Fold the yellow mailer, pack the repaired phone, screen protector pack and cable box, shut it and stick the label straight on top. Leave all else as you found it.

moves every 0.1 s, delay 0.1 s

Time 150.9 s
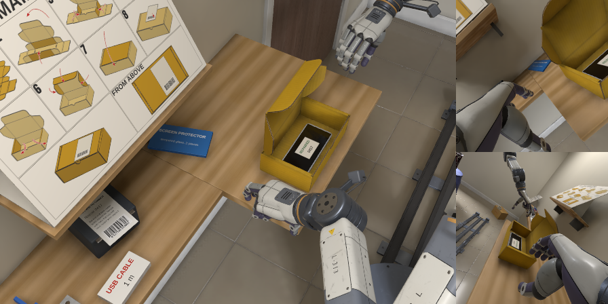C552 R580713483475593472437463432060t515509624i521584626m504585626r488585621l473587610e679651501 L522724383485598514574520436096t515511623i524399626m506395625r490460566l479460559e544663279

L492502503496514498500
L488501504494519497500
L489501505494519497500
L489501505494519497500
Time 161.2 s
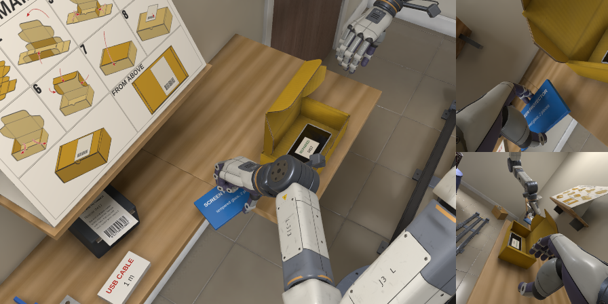C552 R579713483475593472437463432060t515509624i521584626m504585626r488585621l473587610e679652501 L505727396473596495562514423072t515495625i523405626m506411625r490457556l478459551e534671297

L540489479497480505500e523519503
L544489488497480504500e525526513
L547490499497482503500
L546493519498488502500
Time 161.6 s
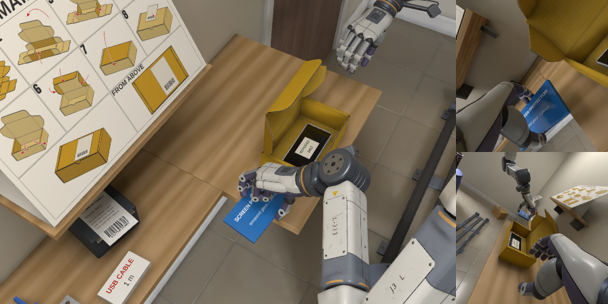C552 R579713483475593472437463432060t515509624i521584626m504585626r488585621l473587610e679651501 L520722388470594485580517442072t514495625i523405627m506411625r490457556l478459551e544678297

L543497537498495501500
L539499549e520530560
L537499551e518524561
L536499550499500500500e519518559
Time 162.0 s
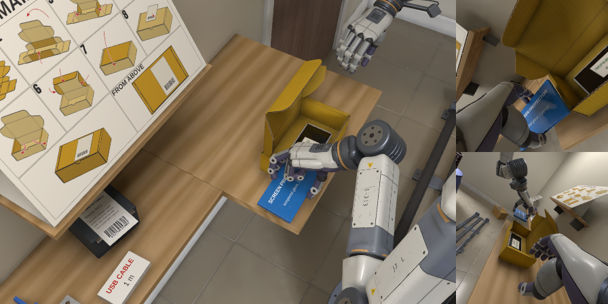C552 R580713483475593472437463432060t515509624i521584626m504585626r488585621l473587610e679651501 L536720402470593481584517448072t514495625i523405627m506411625r490457556l478459551e553691314

L536499550e521514558
L530499552e519509557
L522500553e516504555
L511501552501500501500
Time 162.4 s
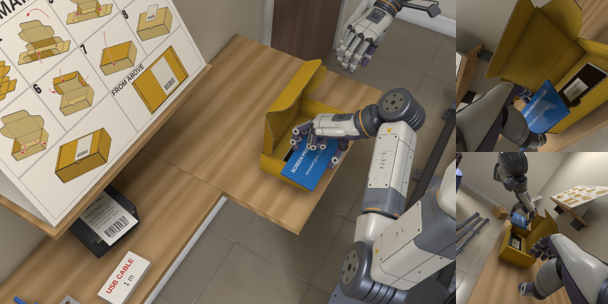C552 R580713483475593472437463432060t515509624i521584626m504585626r488585621l473587610e679651501 L548720421470593481584517448072t514495625i523405627m506411625r490457556l478459551e561697337

L502503550
L497510540500501499500
L495519530498501496500e496493526
L495528516497500494500e489493515
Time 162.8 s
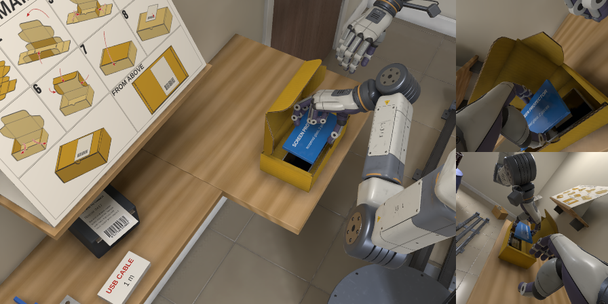C552 R580713483475593472437463432060t515509624i521584626m504585626r488585621l473587610e679651501 L549722439470593480584516448072t514495625i523405627m506411625r490457556l478459551e565696355

L495531508497500493500e490495508
L496529502497500494500
L498524500498500496500
L500518500e499500499
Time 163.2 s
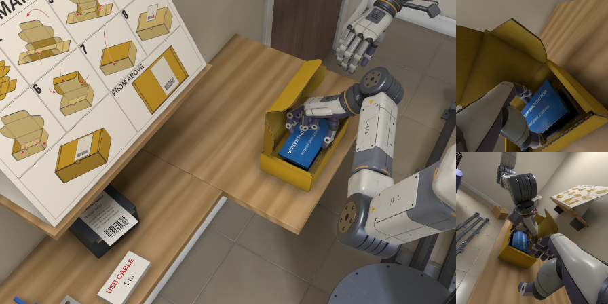C552 R579713483475593472437463432060t515509624i521584626m504585626r488585621l473587610e679651501 L548734442477594476585507448072t514495625i523405627m506411625r490457556l478459551e562694359

L501515500e496499499
L500509500e495499500
hold
hold
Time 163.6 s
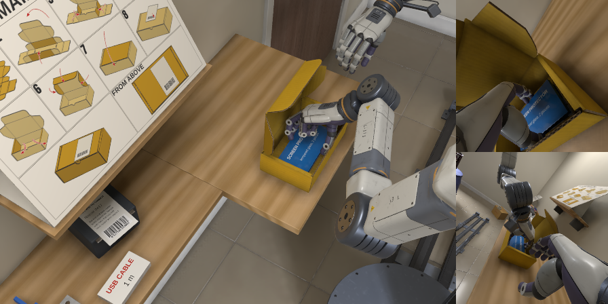C552 R580713483475593472437463432060t515509624i521584626m504585626r488585621l473587610e679651501 L548739442478594476585507448072t514495625i523406627m506411625r490457556l478459551e562694359

L500500500
hold
Lt500492500i500503501m500506500
Lt501500500i499500500m500501500
Lt500502500i500498500m500498500
Lt500504500i500497500m500496500
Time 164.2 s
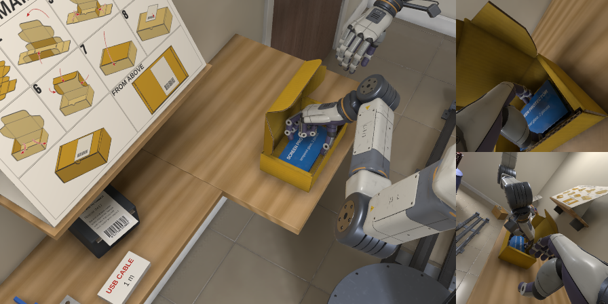C552 R580713483475593472437463432060t515509624i521584626m504585626r488585621l473587610e679651501 L548739442478594476585507448073t514496625i523405627m506411625r490457556l478459551e562694359

Li500498500
Li500499500m500497500
Lt500502500i500503500
Li500505500
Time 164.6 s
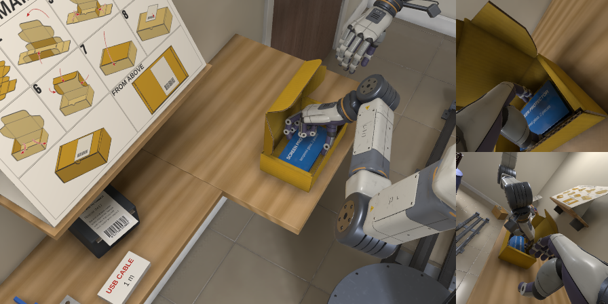C552 R579713483475593472437463432060t515509624i521584626m504585626r488585621l473587610e679651501 L548739442478594476585507448080t514499625i523402627m506407625r490457556l478459551e562694359

L500495500t500502500i500505500
L499486501
L499477501501500501500i500502500
L499471501502500503500t500502500i500500499m500497500r500501502l500501501
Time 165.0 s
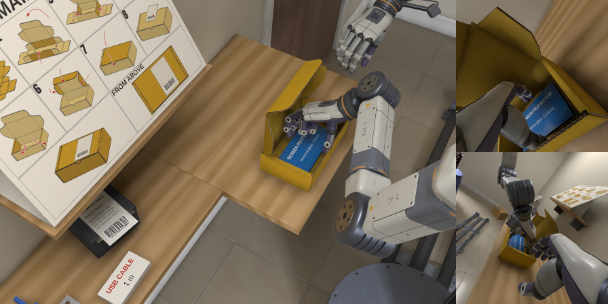C552 R580713483475593472437463432060t515509624i521584626m504585626r488585621l473587610e679651501 L548736442478594476585507448079t514501625i523407627m506406625r490457556l478459551e561694359

L499468500503500505500i500498499r500500503l500500503
L499466500504500507500t501502500i501496499r500501504l500501503
L499472491506503504500t501499500i501498500m500502500r500502508l501502508
L500483475509507497500t501493501i500502500m500505500r500502506l501502505e484503462
